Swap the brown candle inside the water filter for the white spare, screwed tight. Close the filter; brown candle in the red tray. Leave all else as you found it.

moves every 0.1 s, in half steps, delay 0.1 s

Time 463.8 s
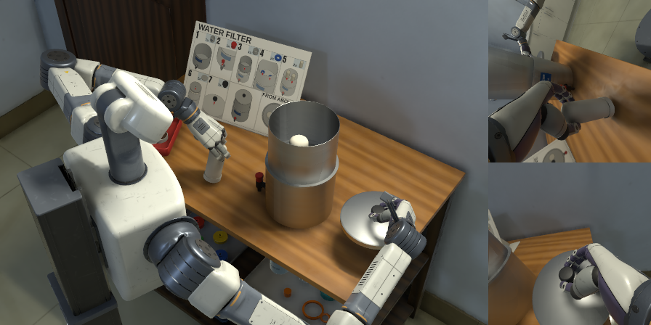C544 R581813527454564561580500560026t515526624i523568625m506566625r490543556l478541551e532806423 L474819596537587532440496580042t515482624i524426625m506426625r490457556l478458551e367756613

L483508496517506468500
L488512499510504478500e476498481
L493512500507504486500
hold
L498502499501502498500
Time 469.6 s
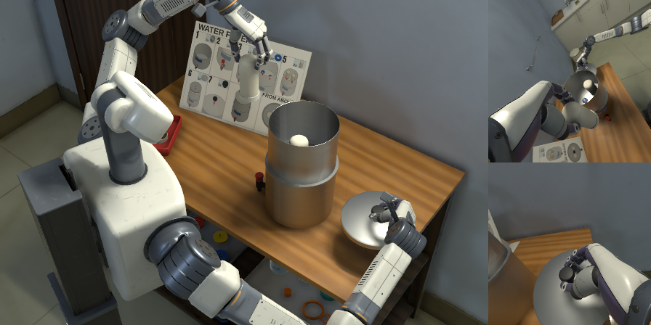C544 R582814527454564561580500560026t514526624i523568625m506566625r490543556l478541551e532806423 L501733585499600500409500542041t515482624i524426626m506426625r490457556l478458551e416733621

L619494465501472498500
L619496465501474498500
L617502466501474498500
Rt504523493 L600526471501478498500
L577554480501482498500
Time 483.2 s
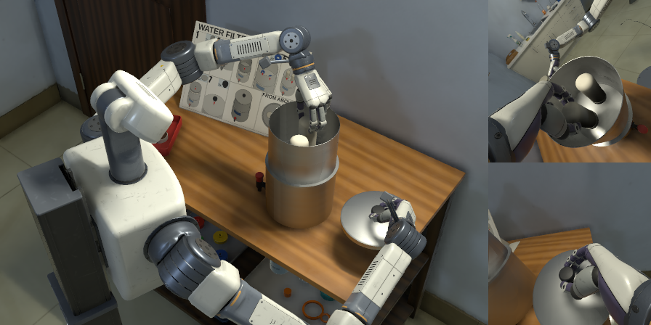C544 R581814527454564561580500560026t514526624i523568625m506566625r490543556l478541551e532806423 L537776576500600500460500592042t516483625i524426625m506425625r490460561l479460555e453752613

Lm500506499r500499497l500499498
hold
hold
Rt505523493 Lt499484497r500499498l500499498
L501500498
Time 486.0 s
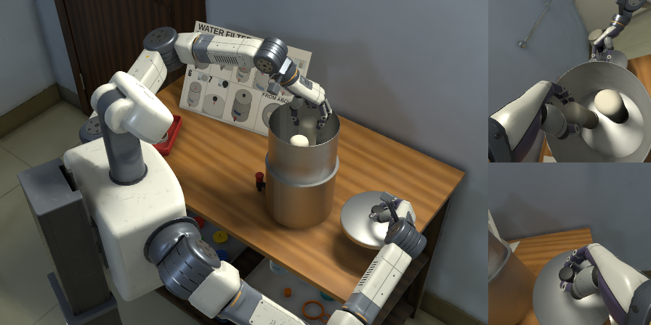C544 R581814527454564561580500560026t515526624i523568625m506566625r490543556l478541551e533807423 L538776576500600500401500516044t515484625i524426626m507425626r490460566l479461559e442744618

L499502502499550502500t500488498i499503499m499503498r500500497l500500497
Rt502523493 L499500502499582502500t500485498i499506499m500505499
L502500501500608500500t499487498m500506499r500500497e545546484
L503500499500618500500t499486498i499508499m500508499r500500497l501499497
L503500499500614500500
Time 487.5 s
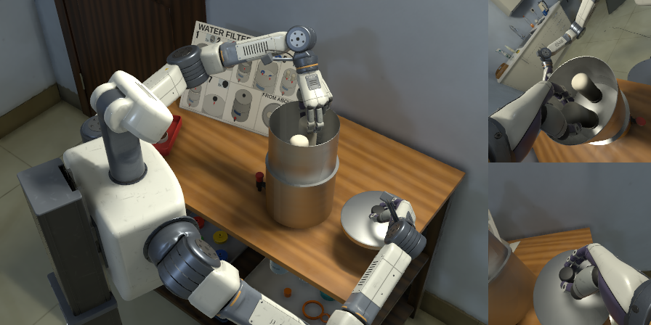C544 R581813527454564561580500560026t514526624i523568625m506566625r490543556l478541551e532806423 L537777576500600500468500595045t517484625i524425625m506424626r490460557l478460552e457754610

L502500501500408500500t500504500i500494500m500494499r500500502l501500502e432486539
L497500501500392500500t499503500m500495500r500500503
Rt505523493 L497498498500386500500t499501500r500501504l500500504
L498500499499390497500r500499505
L501498498499410497500
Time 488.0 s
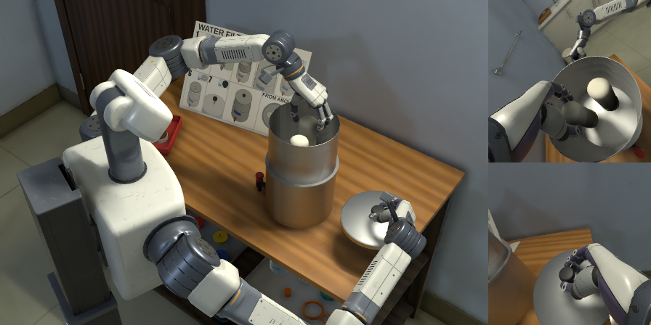C544 R581813527454564561580500560026t514526624i523568625m506566625r490543556l478541551e532806423 L537777576499600501411499546055t516488624i524419625m506418625r490461561l479461555e445750617

L500498500499444497500r500499503l500500502
L500498500r500500502
Ll501500502
L500500500
Lt500496500i500504500m500504500
L501500498500502500500t500488500i500512500m500512500l500500501
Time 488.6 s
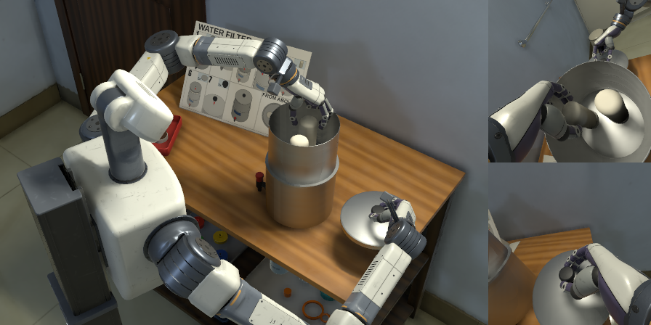C544 R581814527454564561580500560026t515526624i523568625m506566625r490543556l478541551e532806423 L538777576500600500401500514055t515488624i524419625m506418625r490460566l479461559e442747618

L500500500500504500500i500512500m500512500
L500500500500510500500t500496500i500503500m500504500
L500500500500518500500t500495499i499499500m500500499
L498500499499544502500t500489498i499502499m500502498r500500497l500500497
L498500499499576502500t500485497i499505499m500504498l501500497
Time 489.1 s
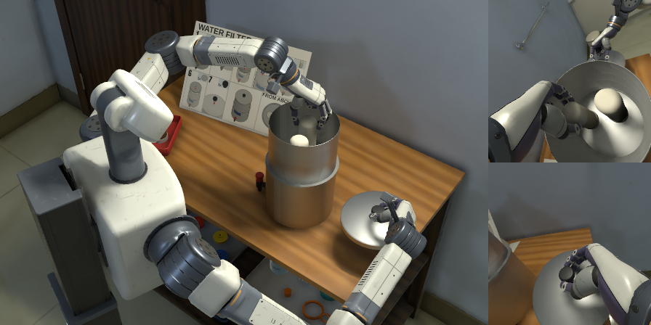C544 R581814527454564561580500560026t515526624i523568625m506566625r490543556l478541551e532806423 L538777576500600501402500520044t516484625i524425626m506425626r490460566l479461560e443747618

L500500500500602500500t500487498m500505498r500500497
L502500501500612500500t500485498i500509499m500509498r500500497l501499498
Rt503523493m501493498 L501500498500610500500r500500497l500500498e561512467
L501500498500600500500l500500498
L501500498500570500500t499485497m500507498r500500497l500500498
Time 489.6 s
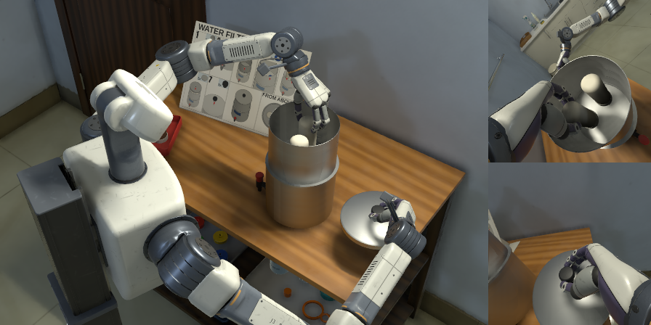C544 R581814527454564561580500560026t515526624i523568625m506566625r490543556l478541551e532806423 L537777576500600500442500581042t516483625i524426626m506425625r490460561l479460555e451753614

L500500500500536500500
Li499506499r500499497l500499498
hold
hold
L501500498500496500500t499490498i499505499m500504499l500500499
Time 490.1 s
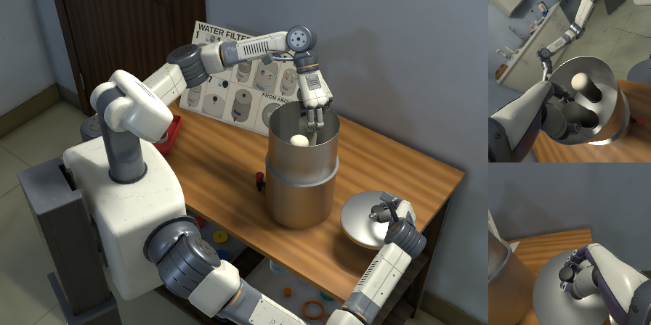C544 R581813527454564561580500560027t514526624i523568625m507567626r490543556l478541551e532806423 L537777576500600500470500595042t516483624i524426626m506426625r491459558l479459553e457753610

L501500498500486500500t500498500i500501500m500501500r500500501l500500501
L500500500500456500500t500501500i500498500m500498500
L500500500500422500500t500503500i500496500m500496500l500500501
L499500502500396500500t501505500i500492500m500494500e427482540
L497498501500388500500t501504500m500495500r500501503l501502503
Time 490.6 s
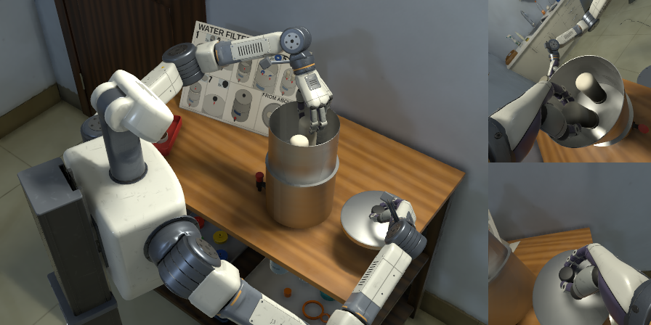C544 R582814527454564561580500560027t514526624i523568625m507567626r490543556l478541551e532806423 L538777576500600501447499585047t515485624i524424626m506424625r491459558l478459553e452753613

L498498499501390498500t500502500i500496500r500502503
L499498497499396497500t499500500r500500505l500501502
L501498498499428497500t499499500i500501500l500500502
L502498501498462499500r499499504l500500502
hold
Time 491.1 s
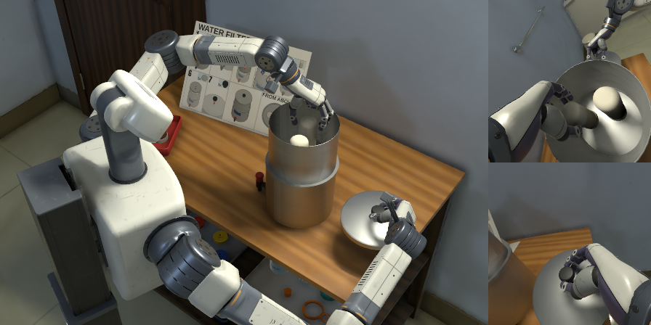C544 R581814527454564561580500560027t514526624i523568625m507567626r490543556l478541551e532806423 L537777576500600500402500519055t515489624i524418626m506419625r491460563l479461556e442747618

Ll500500502
Lr500500501
L498500499500502500500t500490500i500510500m500509500l500500502
L498500499500504500500t500488500i500512500m500512500
L500500500500508500500t500488500i500512500m500512500
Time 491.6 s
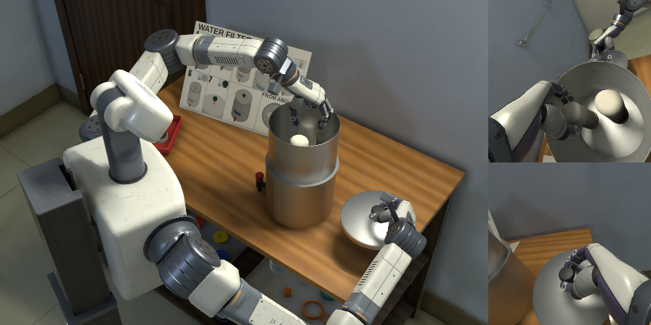C544 R581814527454564561580500560027t514526624i523568625m507567626r490543556l478541551e532806423 L538777576500600500401500515046t515484625i524424626m506423625r490460566l478461559e442746618

L500500500500512500500t500499499i499502499m500501499
L500502500500528500500t500492498i499503498m500502498r500500499l501500499
L498502499500560500500t500486497i499505498m500504498r500500497l501500497
L499500502500590500500t500484498i499507499m500506499
L500500500500610500500t500485498i499508499m500507499r500500497l501500497e541524482
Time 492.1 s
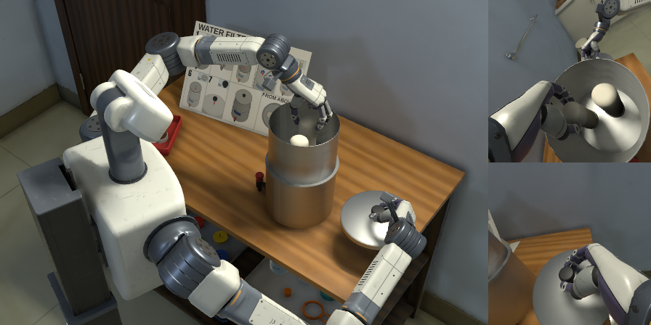C544 R581813527454564561580500560027t514526624i523568625m507567626r490543556l478541551e532806423 L537777576500600500408500540043t516483624i524425625m506425625r490460564l479461558e443748618

L500500500500616500500i499509499r500500497l501499497
L501500498500608500500
L501500498500586500500r500500497l500500498
L500500500500552500500r500499497l500500498
hold
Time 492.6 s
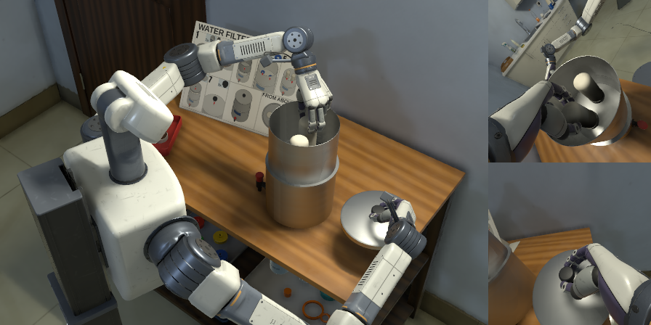C544 R581814527454564561580500560027t514526624i523568625m507567626r490543556l478541551e532806423 L537777576500600500466500594042t516483625i524426625m506426625r490460560l479461554e455753612

Rt505522493m499492497 L500500500
Lt498485497r500499498l500499498
Li499507499
L500500500500498500500t499493499i500503499m500503499r500500499l500500499
L500500500500494500500t501500500i500499500m500499500r500501501l500501501
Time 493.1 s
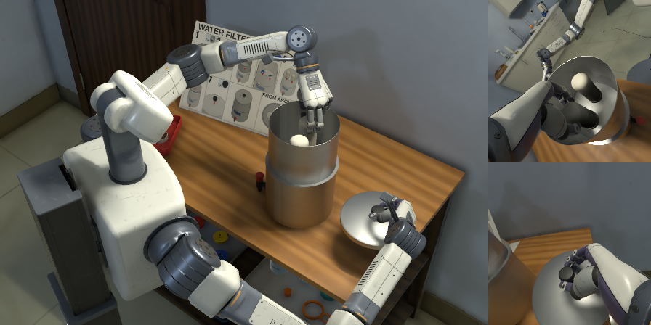C544 R581813527454564561580500560026t516526624i523568625m505566625r490543556l478541551e532806423 L537777576500600500470500595042t516483624i524426626m506426625r490459557l479459552e457753610

L500500500500470500500t501502500i500497500m500498500
L500500500500434500500t501504500i500496500m500496500r500500501e447492532
L500500500500404500500t500505500i500493500m500494500r500500502l501500502
Rt502522493 L497498501500390500500i500495500l501501502
L498498499500388500500t499501500r500499504l500500505
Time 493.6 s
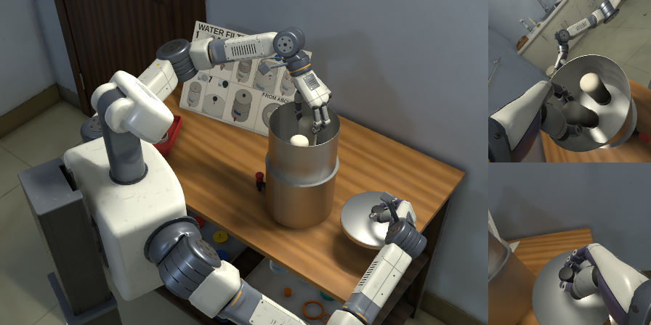C544 R581814527454564561580500560026t516526624i523568625m505566625r490543556l478541551e532806423 L538777576499600501432499573053t516488624i524420625m506420626r490460559l479461554e450752615

L500498500499392497500t499499500m501499500r500500504l500500504
L501500498499412497500l500500502e477464506
L501500498499448497500l500500502
Lr499500502
L500500500
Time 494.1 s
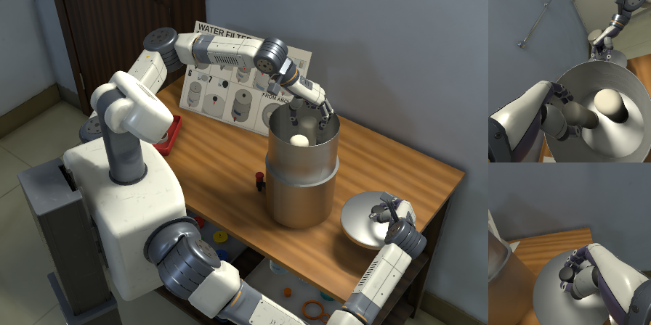C544 R581813527454564561580500560026t514526624i523568625m505566625r490543556l478541551e532806423 L538777576500600500401500514055t515488624i524418625m507419626r491460563l478461558e442745618

Lr500500502l501500501
hold
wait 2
L497500501
hold
hold
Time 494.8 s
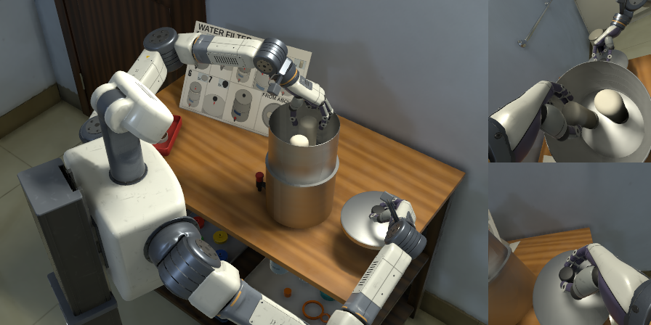C544 R581814527454564561580500560026t514526624i523568625m505566625r490543556l478541551e532806423 L537777576500600500401500514055t515488624i524418625m507419626r490460566l479461559e442745618

hold
L500500500500502500500t500495500i500505500m500505500
L500500500500506500500t500488500i500512500m500512500
L500500500500512500500t500488500i500512500m500512500
L500500500500522500500t500500499i499500500m500500499
L498500499499550502500t500495499i499500499m500501498r500500499l500500499
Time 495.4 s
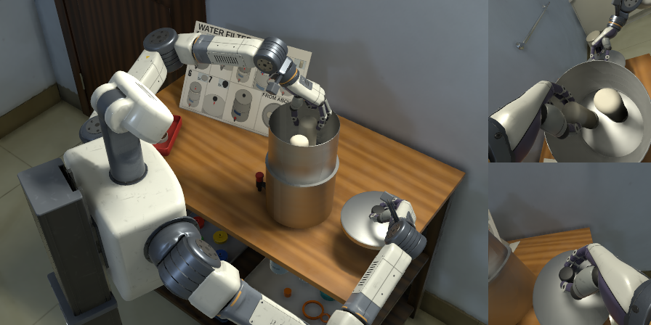C544 R581814527454564561580500560026t514526624i523568625m505566625r490543556l478541551e532806423 L537777576500600500402500519044t515483625i525425626m507425627r490460566l479461559e442745618

L498500499499582502500t500488498i499502499m500504498r500500497l500500497
L500500500500608500500t500486498i499506499m500506498e542550485
L500500500500618500500m500507498r500500497
L500500500500612500500t499486497i499508499m500509498r500500497l501499497
L501500498500594500500
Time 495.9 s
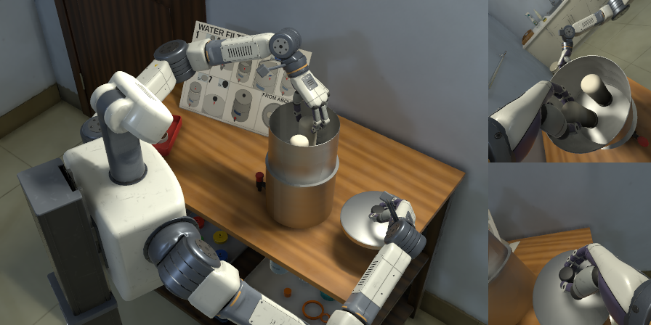C544 R581814527454564561580500560026t514526624i523568625m505566625r490543556l478541551e533807423 L537777576500600500440500580043t516482624i523425625m506424625r490460562l479461556e448753615

L501498498500560500500i500507499r500500497
Lr500500497l500500498
L500498500500506500500
hold
Lt498485498r499499498l500499498
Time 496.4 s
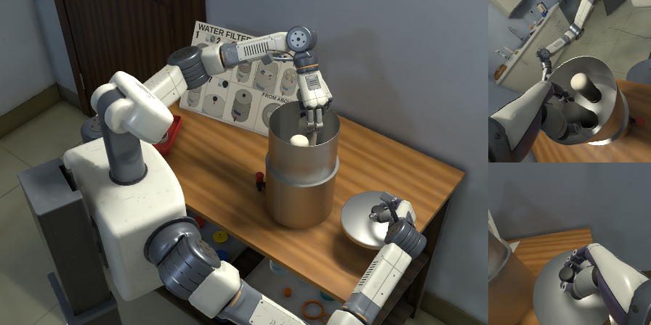C544 R581813527454564561580500560026t514526624i523568625m505566625r490543556l478541551e533807423 L537777576500600500471500596043t516483624i524426625m507425625r491460558l479460553e458754610

L501498498500498500500t499492499i500503499m500504499r500499499l500500499
L501500498500494500500t501500500i500501500m500501500r500500501l500500501
L501500498500472500500t500502500i500498500m500498500
L500500500502438501500t500504500i500495500m500496500
L499500502502408501500t500503500i500495500m500495500e432486539
L497498501501392498500i500496500
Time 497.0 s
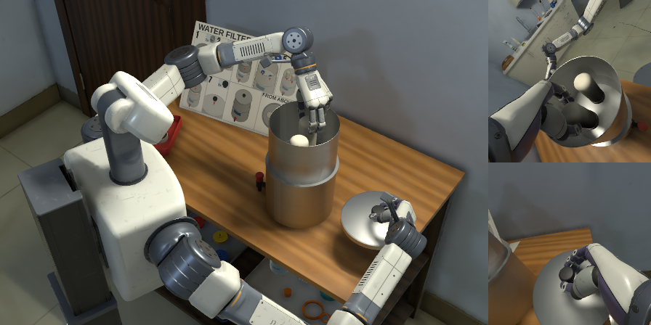C544 R582814527454564561580500560026t514526624i523568625m505566625r490543556l478541551e533807423 L537777576499600500454500589048t516486624i524424625m507423625r491460559l479460553e454755612

L497498501499386497500t500501500i500497500r500500502l500500502
L498500499499390497500m500499500l501502503
L501500498498408499500t499500500i499499500r499499504
L501500498498444499500r499500504l501501503
Ll500500502
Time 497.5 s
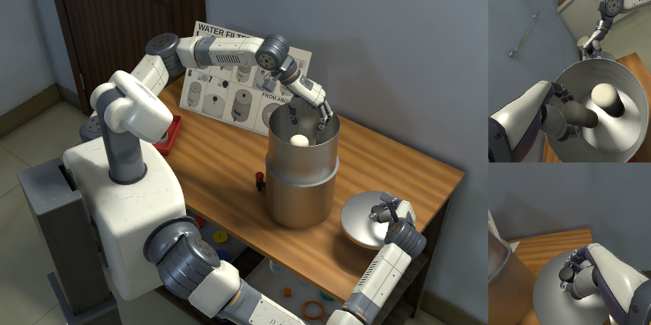C544 R581814527454564561580500560026t514526624i523568625m505566625r490543556l478541551e532806423 L537777576500600500403500524054t516488624i524419625m507419625r490460561l479462556e442749618

Lr500500502
Lr500500502l500500501
L500500500
Lt500497500i500502500m500502500r500500502l500499502
Lt500488500i500512500m500512500l500499501
L500500500500504500500t500488500
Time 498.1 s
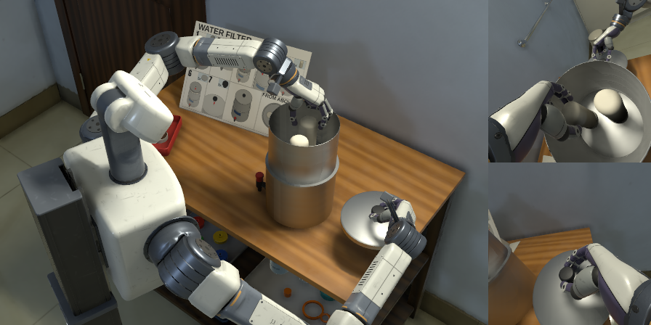C544 R581814527454564561580500560026t514526624i523568625m505566625r490543556l478541551e532806423 L537777576500600500401500515053t515488624i523419625m507419625r490460565l479462559e442748618

L500500500500510500500t500496500i500504500m500504500
L498500499500516500500t500496499i500499500m499500499r500500499
L497500501500540500500t501490498i499501499m499502498r500500497l501500497
L497500501500572500500t501486498i499504499m500505498
L500500500500598500500t500488498i499506499r500500497e527522489
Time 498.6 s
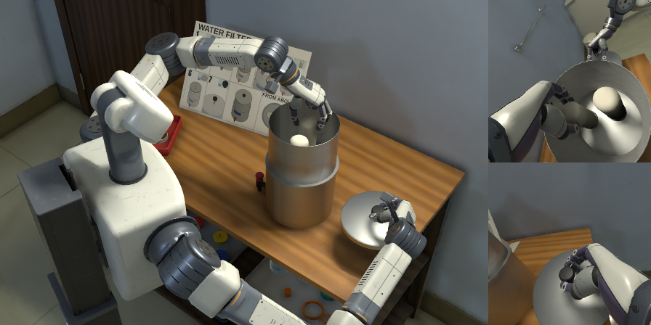C544 R581813527454564561580500560026t514526624i523568625m505566625r490543556l478541551e532806423 L537777576500600500404500526044t516482624i524424626m506423625r490459565l479461559e443749618

L501500498500612500500t499487498i500509499m500509498r500500497l501500497
L501500498500612500500
L501500498500602500500t499486498r500500497
L501500498500572500500i499507499r500500497l500500498
L500500500500538500500
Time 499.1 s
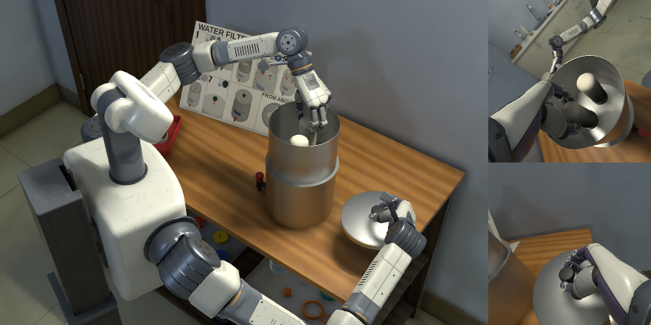C544 R581814527454564561580500560026t514526624i523568625m505566625r490543556l478541551e532806423 L537777576500600500454500589042t516482625i524425625m506425625r490460561l479461555e454754613

hold
Lt499484497i499506499r500499498l500499498
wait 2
Lr500499499l500499499
L503500499
hold
Lt499485497r499499499l500499500
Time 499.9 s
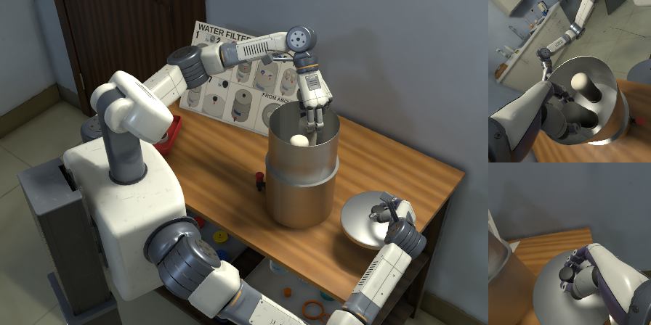C544 R581813527454564561580500560026t514526624i523568625m505566625r490543556l478541551e532806423 L537777576500600500470500595042t515482625i523426625m506425625r490458557l478459551e458754610

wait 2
L502500501500496500500t499489498i500504499m501505499
L503500499500486500500t500497500i500501500m500501500
L502500501500456500500t500501500i500499500m500499500e465494522
L502500501501422498500t500503500i499496500m499497500
L499500502501398498500t500504500i500494500m500494500r500500501l500501500
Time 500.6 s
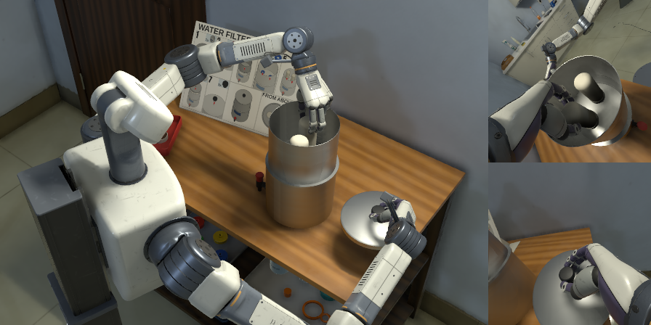C544 R582814527454564561580500560026t514526624i523568625m505566625r490543556l478541551e532806423 L538777576499600500454499589046t515485625i524424625m506424625r490458556l478458551e456754611

L498500499501390498500t501504500i500494500r500500502l501502503
L498498499498390499500i500497500r501502506l500501504e452466521
L499498497498396499500t500501500r500501504l501501506
L500498500499426497500l501501505
Lt500499500r500502503l500500503
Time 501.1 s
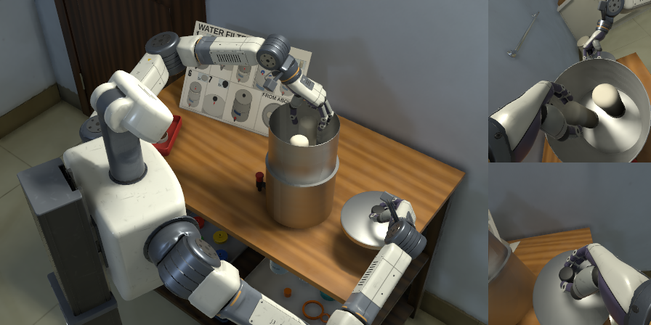C544 R581813527454564561580500560026t514526624i523568625m505566625r490543556l478541551e532806423 L538777576500600500403499523055t515489625i523419625m506419625r490459561l478460556e443748618

Lr500502503l500500502
Lr500501503
hold
Lr500499501
Lt500492500i500508500m500508500r500499502l501501501
Lt500488500i500512500m500512500
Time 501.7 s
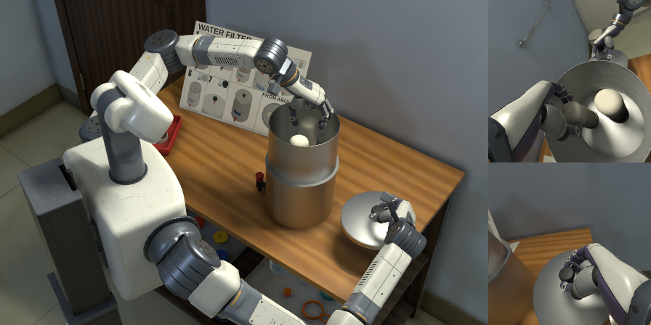C544 R581814527454564561580500560026t514526624i523568625m505566625r490543556l478541551e532806423 L538777576500600501401500515054t515488625i523419625m506419625r490460565l478460559e442747618

L500500500500506500500t500488500i500512500m500512500r500500501
L500500500500512500500t500498500i500499500m500499500
L498500499499528502500t500492498i499500499m500501498r500500498l500500498
L498502499499556502500t500486497i499503498m500503497r500500497
L500500500500588500500i499506499m500505498r500500497l501500497
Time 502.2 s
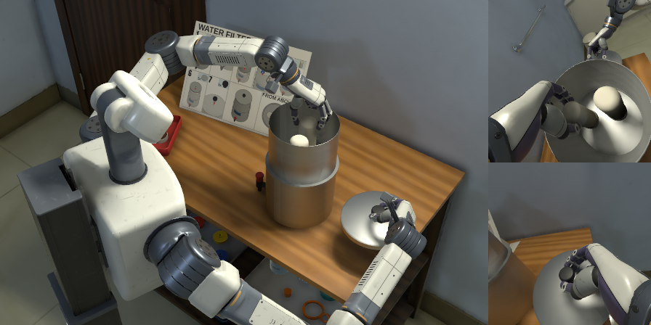C544 R581813527454564561580500560026t514526624i523568625m505566625r490543556l478541551e532806423 L537777576500600500404500526044t516483625i523424625m506424625r490460565l479461559e442747618

L501500498500610500500t500486497i500509499m500508498r500500497l501499497
L501500498500616500500t500486498r500500497e558520472
L501500498498608499500r500500497l500500498
L500498500498590499500i499507499m500507499r500500497l500500498
L500500500500556500500
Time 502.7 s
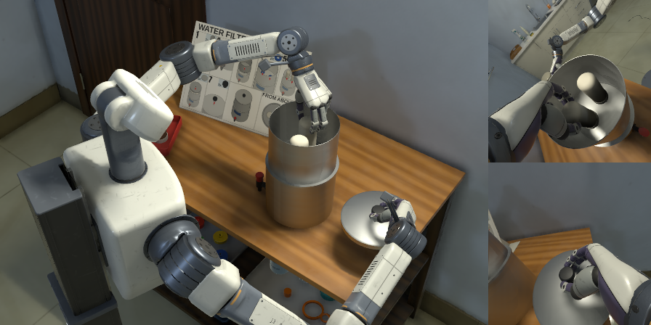C544 R582813527454564561580500560026t514526624i523568625m505566625r490543556l478541551e532806423 L538777576500600500455500589043t516483624i524425625m506425625r490460561l479460555e452753614

Lr500499497l500499498
hold
hold
L498500499500496500500t499488498i500505499m500505499l500499499
L498500499500486500500t500495500i500502500m500502500l500500499
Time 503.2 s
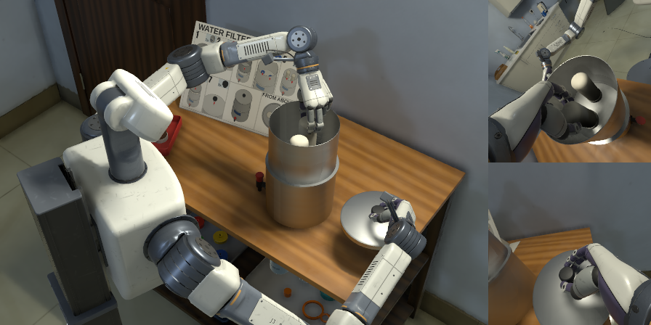C544 R581814527454564561580500560026t514526624i523568625m505566625r490543556l478541551e532806423 L538777576500600500470500595043t516483625i524425625m506425625r490459558l479460553e458753610

L500500500500456500500t500501500i500499500m500499500r500500501l500500501
L500500500500422500500t501503500i500497500m500497500
L500500500500396500500t501504500i500495500m500495500e427486540
L497500501500388500500t500504500i500494500m500494500r500500502l501501502
L498498499499388497500t499503500i500496500m500496500r500500504l501501504
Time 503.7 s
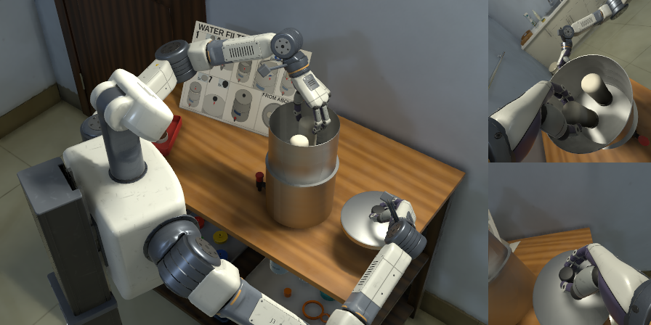C544 R581813527454564561580500560026t514526624i523568625m505566625r490543556l478541551e532806423 L538777576499600501427499568050t516486625i524421625m506421626r490459559l478459553e449753615

L501498498499394497500t499501500
L501498498499426497500r500500502l500501504
L500498500498464499500r500500502l500500502
Lr500500502l500500502
hold
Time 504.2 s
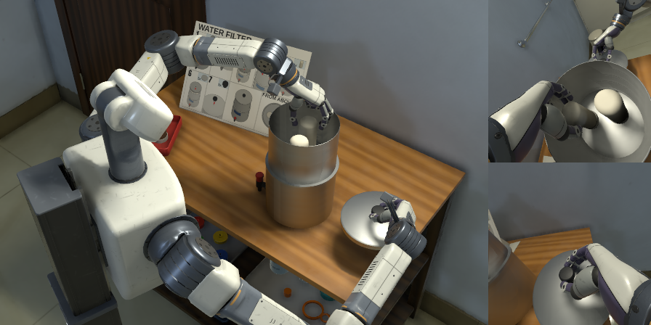C544 R581814527454564561580500560026t514526624i523568625m505566625r490543556l478541551e532806423 L538777576500600500401500514055t515488625i524418625m506418625r490460563l479461558e442747618

L500500500r500500502
hold
Lt500492500i500508500m500509500
L500500500500502500500t500488500i500512500m500512500
L500502500502506501500t500488500i500512500m500512500
L500500500500512500500t500499499i500499499m500500499
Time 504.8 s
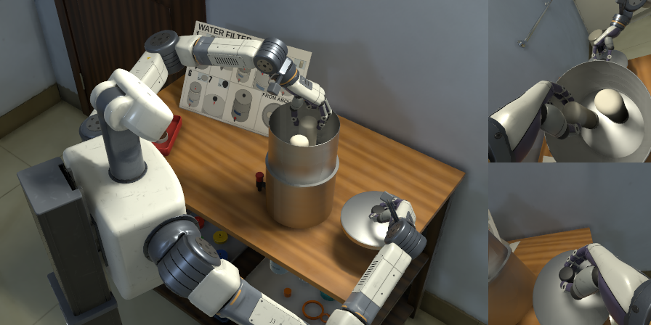C544 R581814527454564561580500560026t514526624i523568625m505566625r490543556l478541551e532806423 L538777576500600500401500515044t515484625i524425626m506425626r490460565l479461559e442747618

L498502499500526500500t500493498i499500499m500501498r500500499l500500499
L498502499500558500500t500487497i499503499m500504497r500500497l500500497
L500500500502588501500t500486497i499505499l501500497
L500500500499608502500t500486498i499508499m500508498r500500497e541520482
L501500498500616500500r500500497l501499498
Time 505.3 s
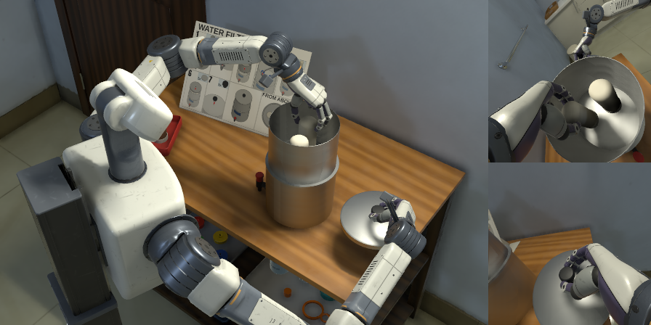C544 R581813527454564561580500560026t514526624i523568625m505566625r490543556l478541551e532806423 L537777576500600501416499554043t516482624i524424625m506425625r490460563l479461557e444750618

L500498500498608499500l500500498
L500498500500590500500r500500497l500500498
L500500500500556500500m500507499r500500497l500500498
hold
Lt499485498r499499498l500499498
